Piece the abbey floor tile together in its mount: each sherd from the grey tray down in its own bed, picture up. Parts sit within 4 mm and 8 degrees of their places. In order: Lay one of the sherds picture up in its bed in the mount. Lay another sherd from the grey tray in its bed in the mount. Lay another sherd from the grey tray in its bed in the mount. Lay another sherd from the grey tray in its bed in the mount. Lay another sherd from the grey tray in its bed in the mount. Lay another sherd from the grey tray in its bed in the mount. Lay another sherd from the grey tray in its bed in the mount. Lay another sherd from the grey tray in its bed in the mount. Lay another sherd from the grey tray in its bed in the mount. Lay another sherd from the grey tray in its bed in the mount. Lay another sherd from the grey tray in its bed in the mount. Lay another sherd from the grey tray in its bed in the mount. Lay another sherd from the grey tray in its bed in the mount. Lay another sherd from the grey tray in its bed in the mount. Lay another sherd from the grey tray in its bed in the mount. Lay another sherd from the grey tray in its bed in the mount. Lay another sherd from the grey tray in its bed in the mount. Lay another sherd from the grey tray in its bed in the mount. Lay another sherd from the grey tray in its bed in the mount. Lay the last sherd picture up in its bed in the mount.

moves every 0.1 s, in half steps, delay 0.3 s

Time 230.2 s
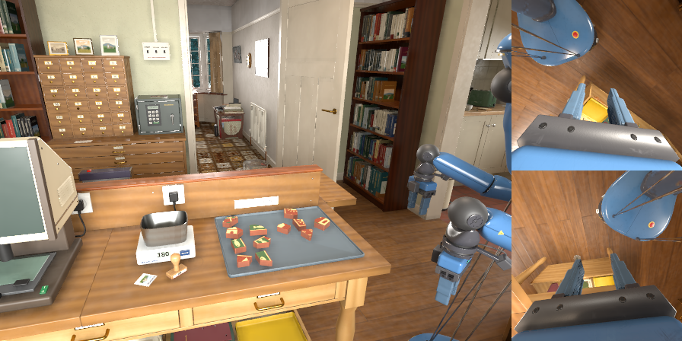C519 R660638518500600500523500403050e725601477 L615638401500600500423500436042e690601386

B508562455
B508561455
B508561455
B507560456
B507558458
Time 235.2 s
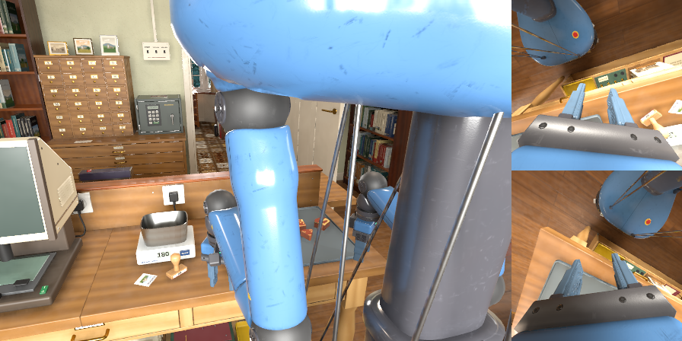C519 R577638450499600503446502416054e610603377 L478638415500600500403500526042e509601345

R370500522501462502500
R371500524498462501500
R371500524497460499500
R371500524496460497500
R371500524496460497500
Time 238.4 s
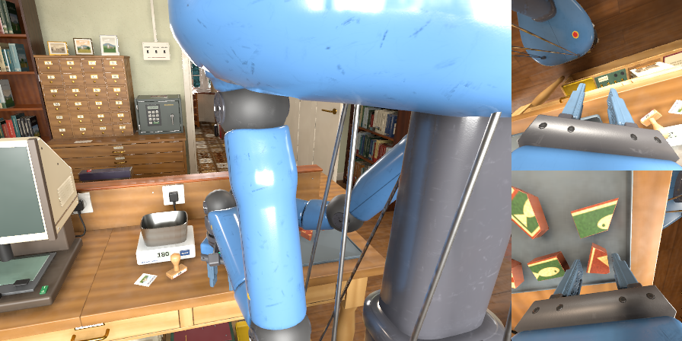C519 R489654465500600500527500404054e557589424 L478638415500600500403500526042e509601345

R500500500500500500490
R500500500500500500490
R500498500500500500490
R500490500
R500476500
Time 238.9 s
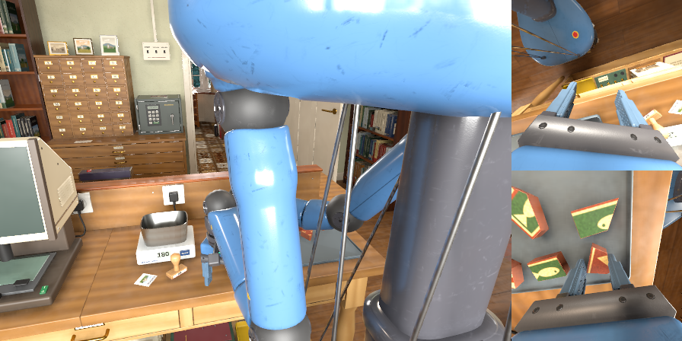C519 R489654465500600500527500404041e557589424 L478638415500600500403500526071e509601345

R504452500
R514432497
R545438491500506500500
R581458485500512500500 L501498502
R607480482500518500500 L500498509503500501500
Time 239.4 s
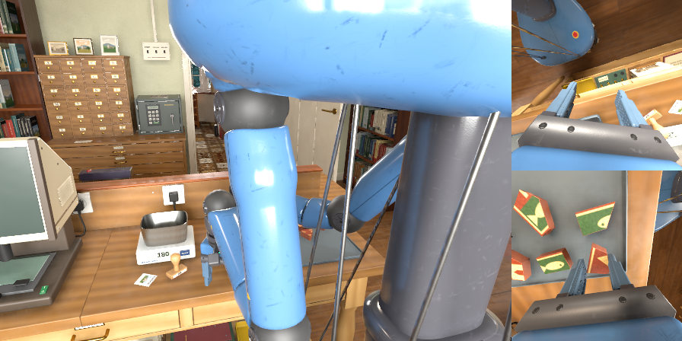C519 R490644465500600500527500404041e558590424 L478638415500600500403500526071e509601345

R617492480499522498500 L502498524504500503500
R617498480500524500500 L502500556504502503500
R617500480502526503500 L499500588505506502500
R616502481502526503500 L497500609504508500500
R617500480501526502500 L500500619503510501500
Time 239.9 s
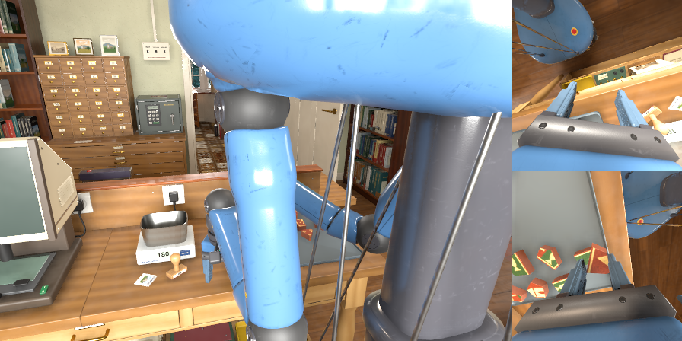C519 R514638461499600501513501401041e574599417 L478638419499600502403499526071e508602346

R617500480501526502500 L499498622501512502500
R617500480502526499500 L499498622500512500500
R618500477501526497500 L501498621499512498500
R618500477499526498500 L500498619497512499500
R619500479499526498500 L498498620496512500500
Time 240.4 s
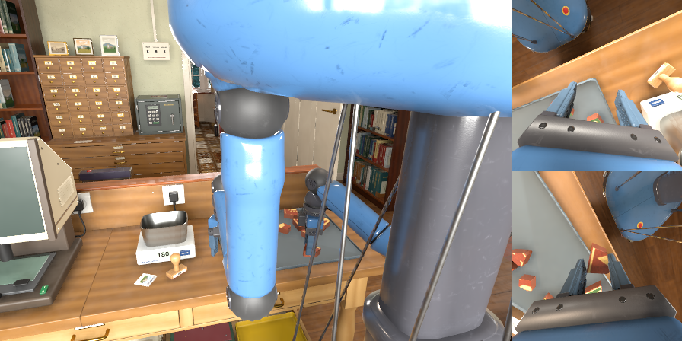C519 R549638455496600503486503401041e602606397 L478638454499600504407498536071e496606378

R619500479498526497500 L498500620495512498500
R618500477497524495500 L500500619497512499500
R614500478495522496500 L499502617502510499500
R599500481496514497500 L499508608502508499500
R581500485498508497500 L498514595503506501500
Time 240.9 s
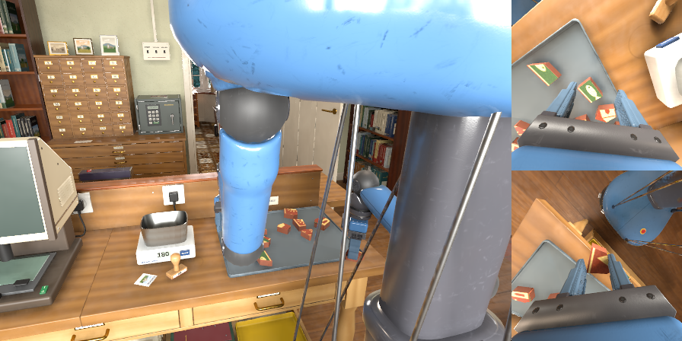C519 R578637449498600503465502406041e611604381 L478638484500600499411500545071e492599404

R551500490 L498518563
R527502494 L500520532
R511502499 L500516512
hold
L497502499
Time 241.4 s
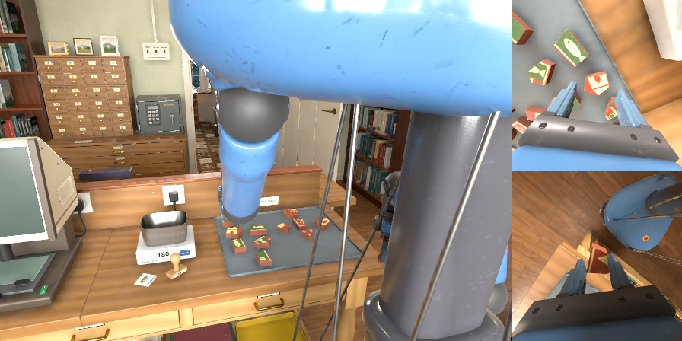C519 R598637445500600501456500410041e605601369 L479641508500600500414500550071e490585428

hold
R500498500498500501500
hold
hold
R500500500
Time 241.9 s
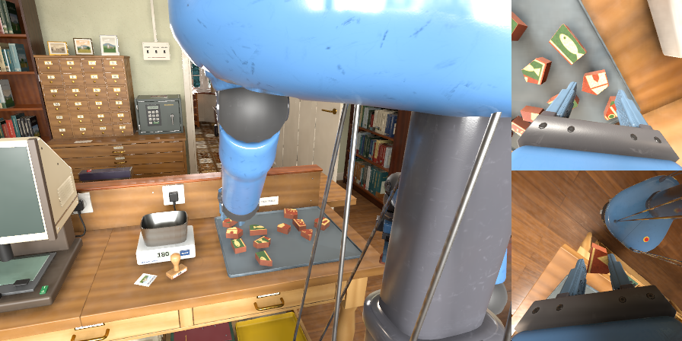C519 R599637445500600500457500410041e604601368 L478642509500600500414500550071e489584429

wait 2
L503516501
L503532501
L503538501500502500500
L501536502
L500528500
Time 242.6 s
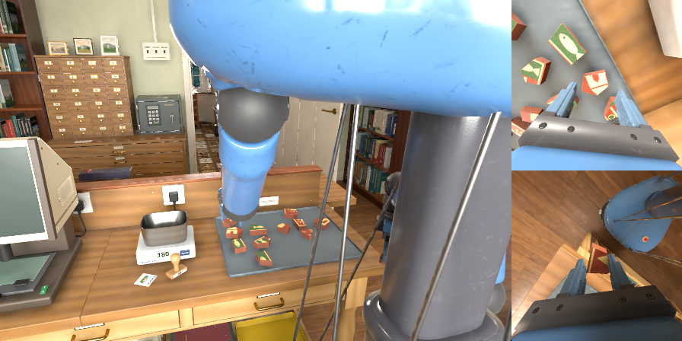C519 R599637445500600500457500410041e604601369 L479644509500600500413500550071e490584429

L500518500
L500508500
hold
hold
L502500499500500500460
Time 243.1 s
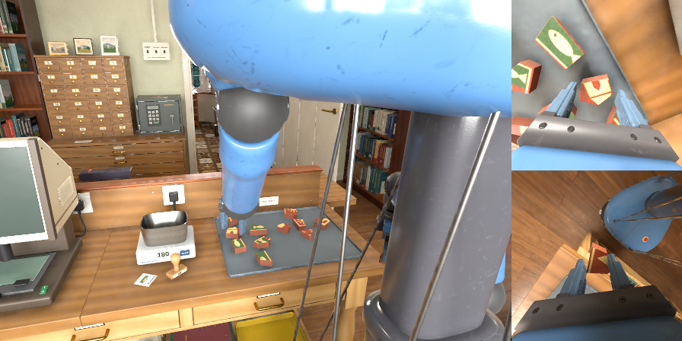C519 R599637445500600500457500410041e604601369 L479653509500600500414500551071e490584430

L500500500500500500460
L500500500500500500460
hold
L499498498500500500460
L499498498500500500490
L500494500500500500490
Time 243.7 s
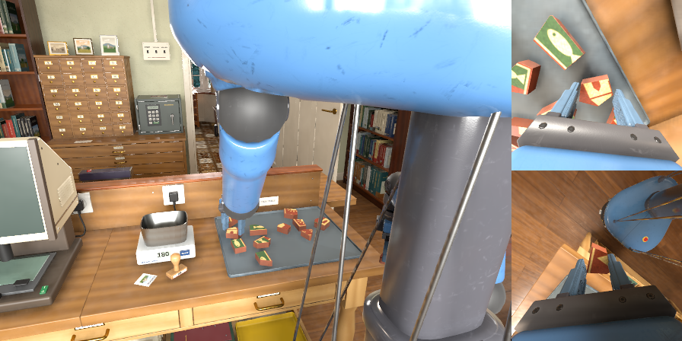C519 R599637445500600500457500410041e604601369 L479653509500600500414500551058e490584430

L500484500500500500490
L500464496
L500442488500498500500
L501436461499490498500
L501452419499478498500
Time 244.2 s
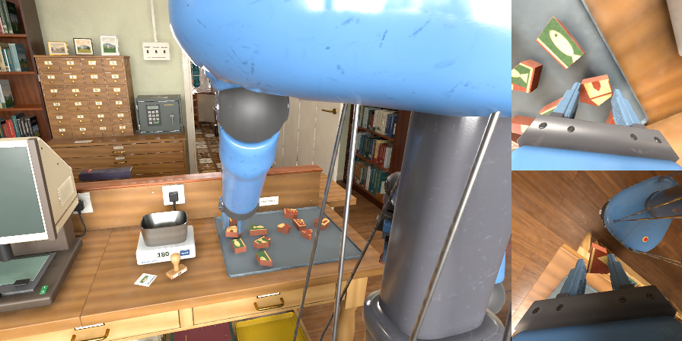C519 R599637445500600500457500410041e604601369 L479650509500600500414500551058e490584430

L499474388498468501500
L499488375498460501500
L499496372500454500500
L501500371502454499500
L499500372504454500500
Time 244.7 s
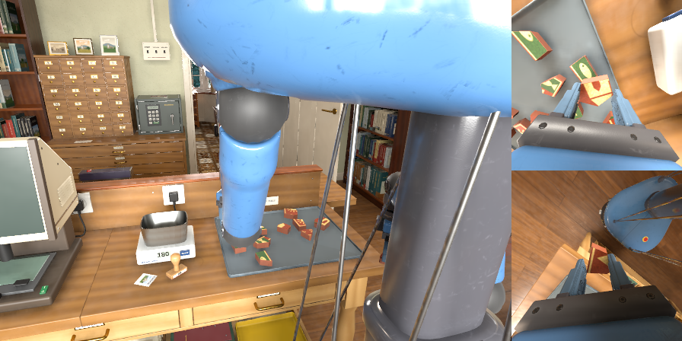C519 R599637445500600500457500410041e604601369 L479638490500600501406499534058e491594415

L499500372504454500500
L499500372502454499500
L499500372502454499500
L499498372499454498500
L500498374497456499500
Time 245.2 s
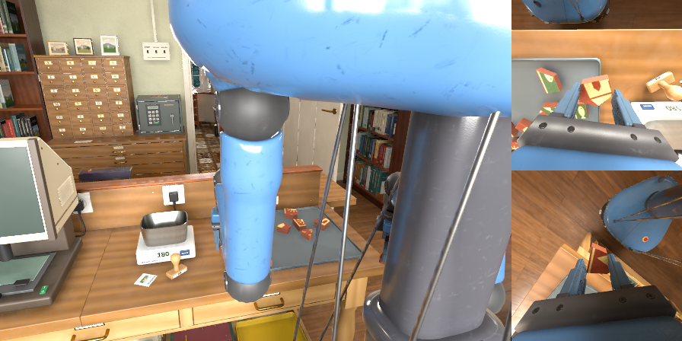C519 R599637445500600500457500410041e604601369 L478638455499600505400500491058e495605382

L502500384496464497500
L502500401495478498500
L501500428495488498500
L501500461495496498500
L500500484
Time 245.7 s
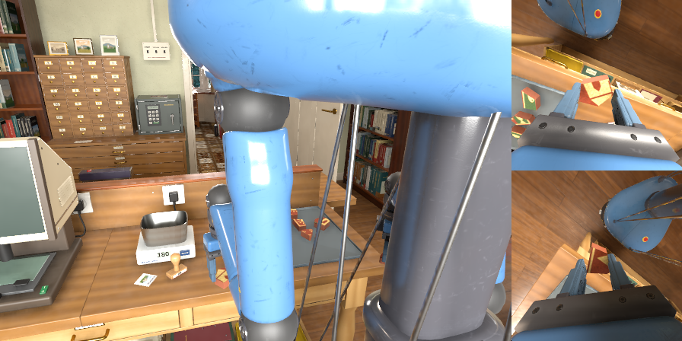C519 R599637445500600500457500410041e604601369 L478637420499600503411501454058e507602347

L500500496497500499500
L499500498
hold
hold
B499499501
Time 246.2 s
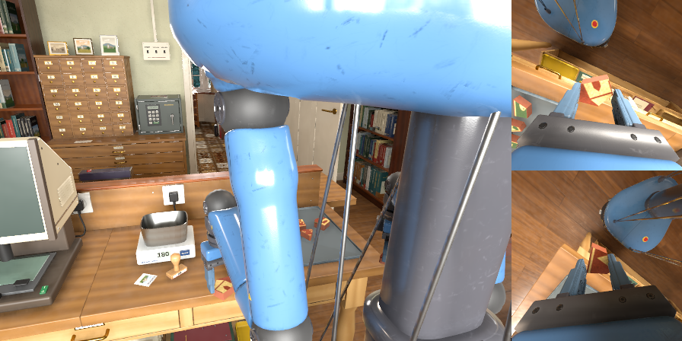C519 R599637445500600500457500410041e604601369 L478637414500600500412500452058e510601344

B498496504
B496492509
B493487515
B491482520
B489478524
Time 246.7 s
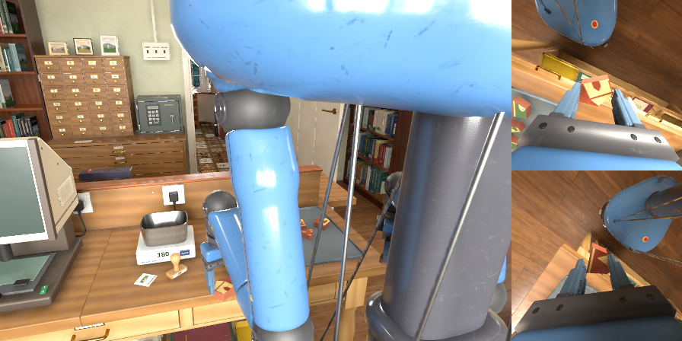C519 R599637445500600500457500410041e604601369 L479637413500600500413500451058e510601344

B487475527
B485471532
B484467536
B483464539
B481462542
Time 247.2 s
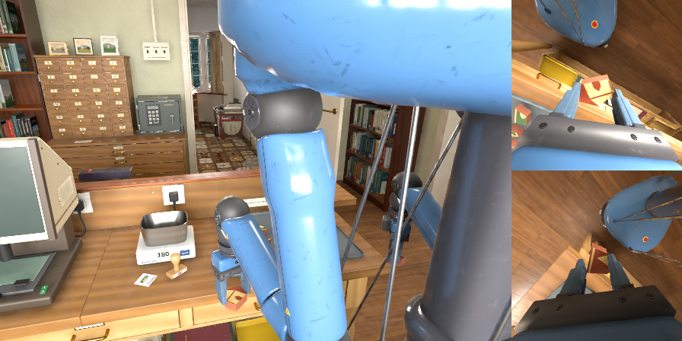C519 R605637446500600500465500406041e615601370 L487637404500600500417500444058e523601338

B480460545
B479458547
B479456548
B478455549
B478454551
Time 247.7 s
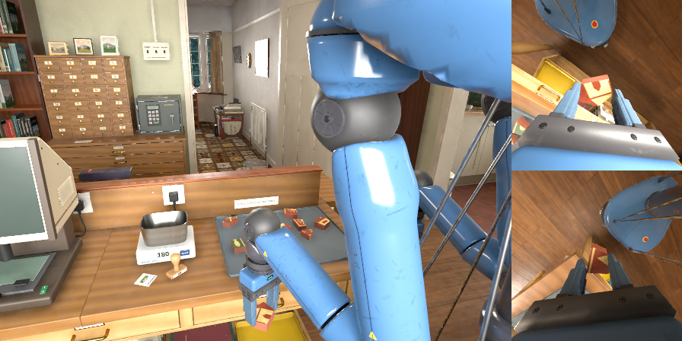C519 R614637449500600500481500402041e636601376 L505637388500600500427500431058e550601329

L501498502 B478454551
B478454550
B478455549
B479456549
B479457548
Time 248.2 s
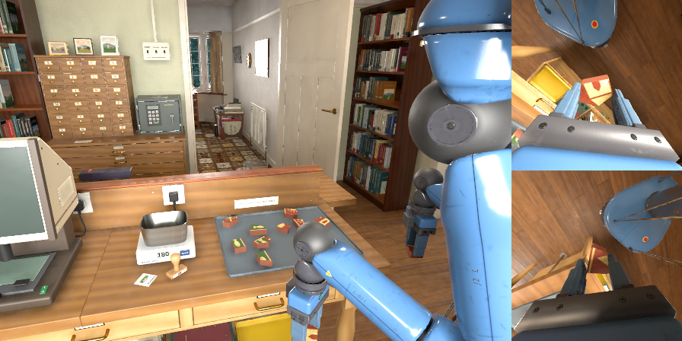C519 R625637455500600500500500400041e659601387 L529637374500600500442500419058e584601325

B480459545
B481461542
B483465539
B484468536
B485471532
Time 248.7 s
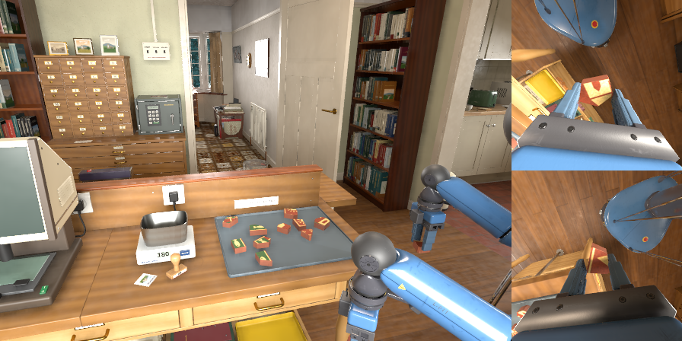C519 R633637462500600500518500402041e680601401 L554637365500600500458500409058e617601327

B487474528
B489479524
B491483520
B493487515
B495491510
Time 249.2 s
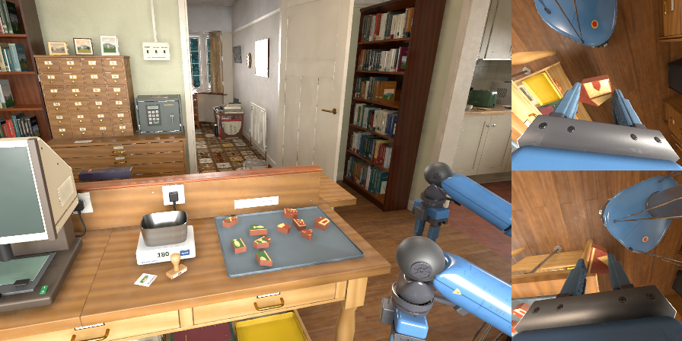C519 R638637467500600500530500405041e693601414 L572637362500600500469500405058e641601332

hold
B500498502
B500496502
B499492505
B498488507
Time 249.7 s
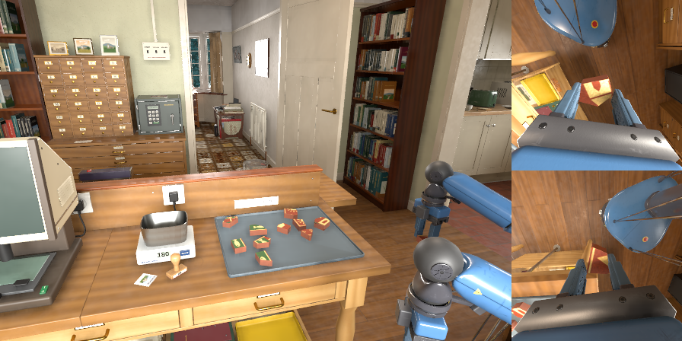C519 R640637469500600500534500406041e698601419 L578637361500600500473500404058e649601335

B497484509
B496480512
B496477514
B497473516
B496470518
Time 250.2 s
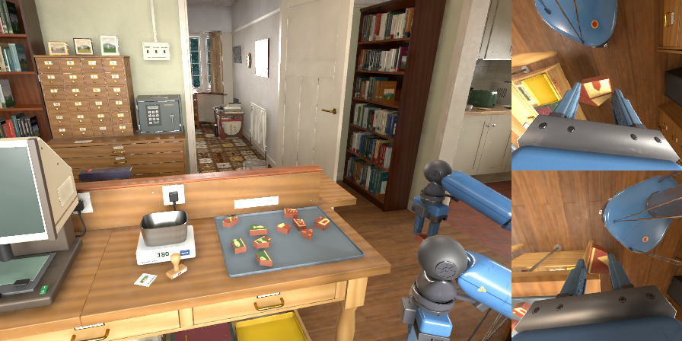C519 R641637473500600500537500407041e700601424 L582637364500600500476500403058e653601338

B496467520
B495464522
B495461524
B494458526
B494456527
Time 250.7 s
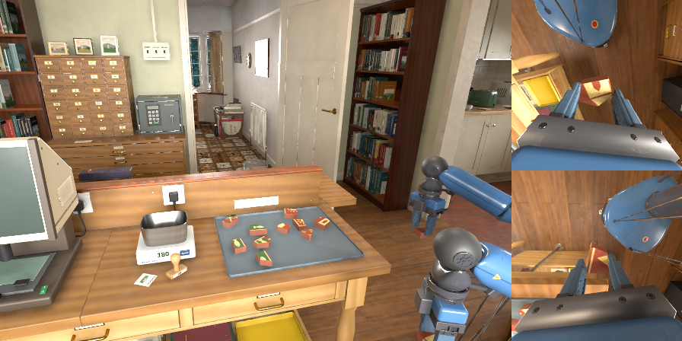C519 R645637484500600500543500410041e706601438 L593637371500600500482500402058e666601350

B494454528
B494452529
B494450531
B493447532
B493446532
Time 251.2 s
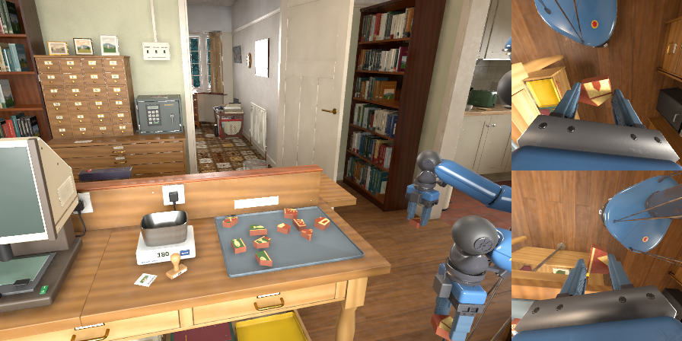C519 R649637501500600500552500415041e714601461 L609637383500600500492500400058e683601369

B493445533
B493445534
B493445534
B493444534
B493443535
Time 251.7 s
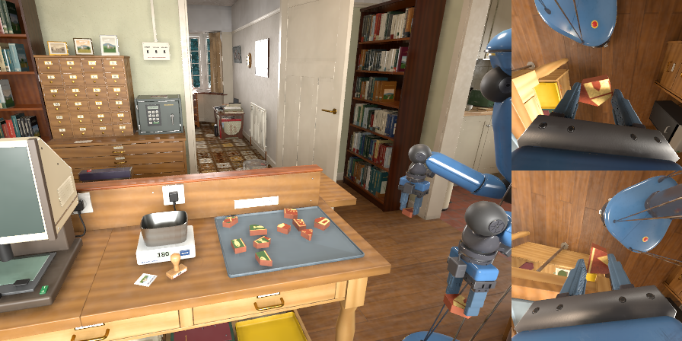C519 R651637524500600500563500422041e722601496 L628637402500600500506500400058e705601401

B493444534
B493445534
B493445533
B493446533
B494448532
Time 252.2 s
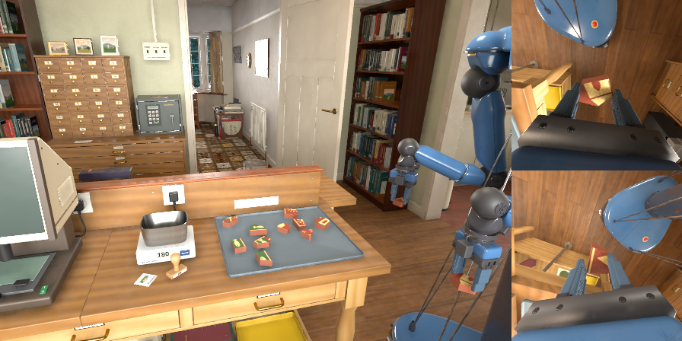C519 R651637544500600500572500430041e725601522 L642637420500600500518500402058e717601425

B494449531
B494451530
B494453529
B494455527
B494458525
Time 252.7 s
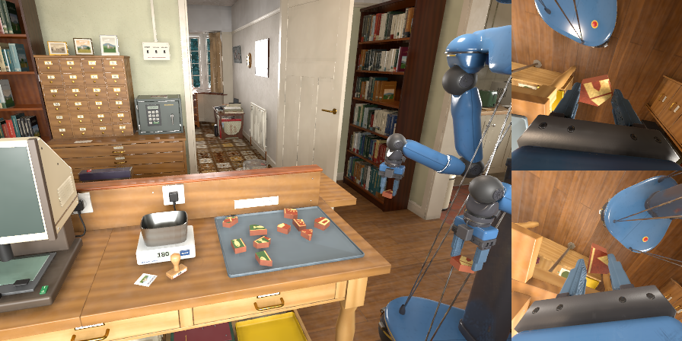C519 R648637565500600500580500440041e724601552 L655637441500600500530500405058e729601455

B494461524
B495463523
B495466521
B496470518
B496473516
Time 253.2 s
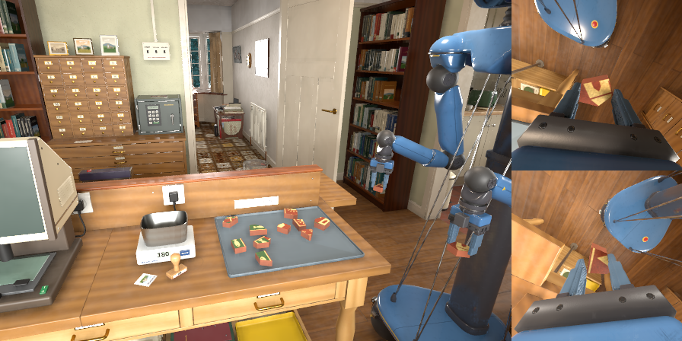C519 R644637582500600500586500448041e721601577 L663637458500600500539500408058e735601481

B497476514
B497480513
B498484510
B498487508
B498491505
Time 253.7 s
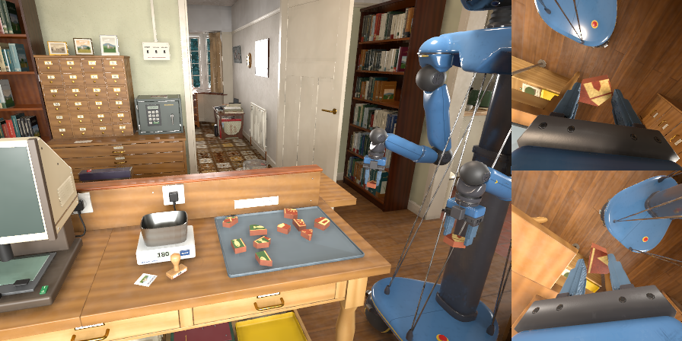C519 R640637592500600500589500454041e717601593 L667637471500600500545500411058e738601498

B499495503
B500497502
B499491504
B497483508
B496480509
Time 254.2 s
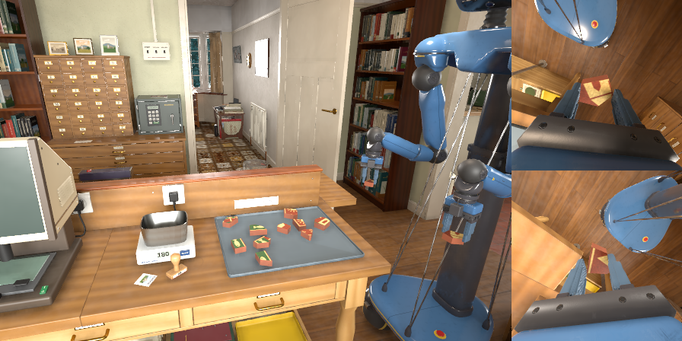C519 R639637596500600500590500456041e715601600 L669637475500600500547500412058e739601505

B497487505
B499494502
B500497501
B499495502
B499492504
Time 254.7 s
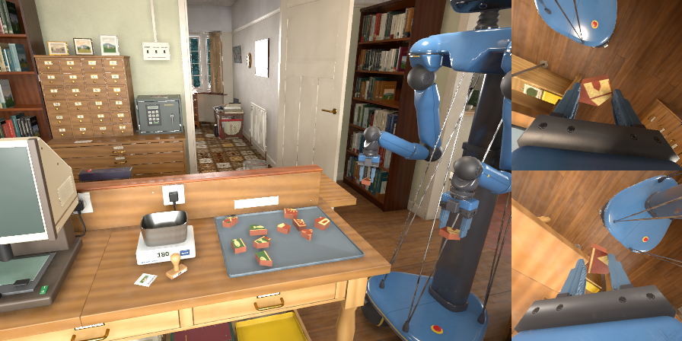C519 R637638602500600499591499458041e714601607 L670637482500600500549500413058e739601513

B498487505
B497483506
B496480507
B497477508
B496475509
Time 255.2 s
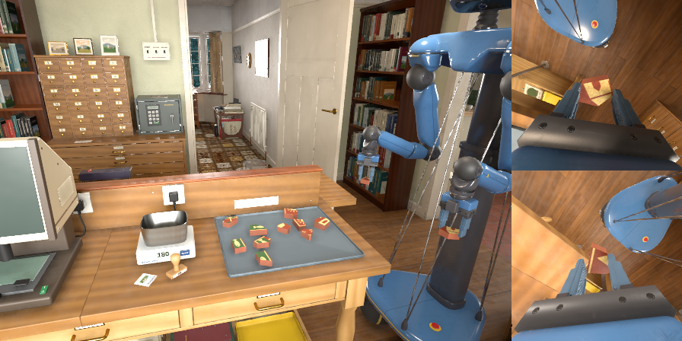C519 R636637604500600500591500459041e713601610 L670637484500600501550501414058e739601517

B496473510
B495470512
B495466513
B494464513
B494462514
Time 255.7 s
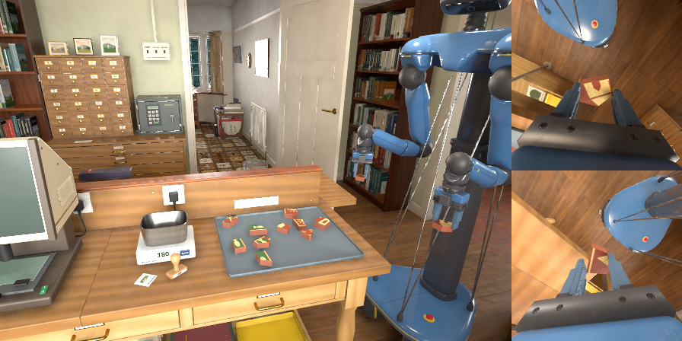C519 R633637615500600500593500462041e710601623 L671637496500600501553500415058e739601531

B494460515
B494457516
B493455516
B493453517
B493451518
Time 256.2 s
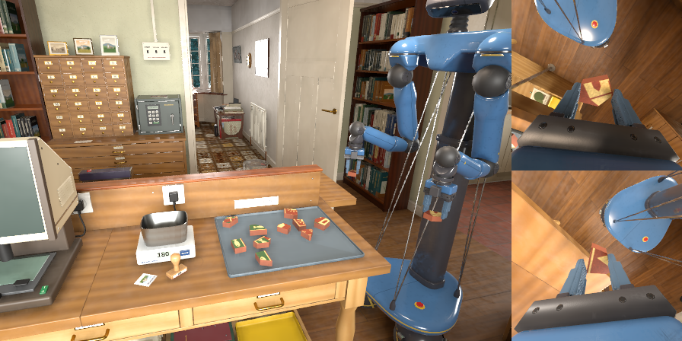C519 R628637632500600500595500467041e704601643 L672637515500600500558500418058e738601552

B493450519
B492449519
B492447520
B492446520
B492445521
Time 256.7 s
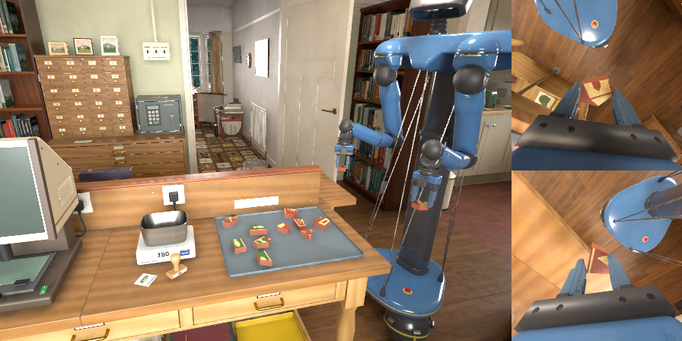C519 R618637654500600500597500475041e692601673 L672637542500600500564500423058e734601586

B492444521
B492443521
B491442521
B491442521
B492442521
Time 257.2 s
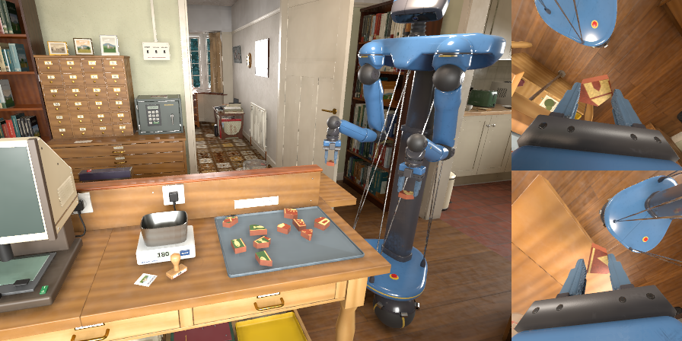C519 R607637677500600500598500482041e679601702 L669637569500600500570500428058e728601618

B492442522
B491443522
B491443521
B492443521
B492444521
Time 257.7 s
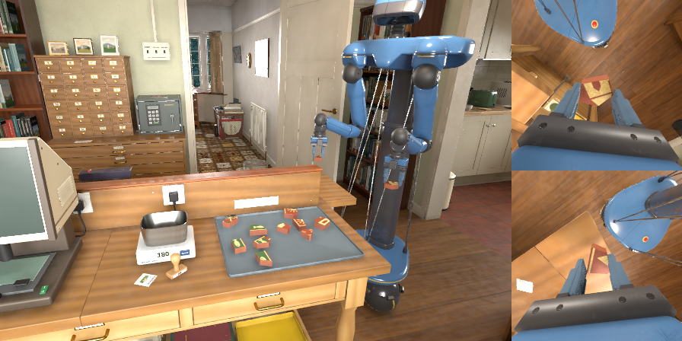C519 R594637697500600500599500490041e666601725 L665637594500600500575500434058e721601644

B492445520
B492446520
B492447520
B492449519
B493450518
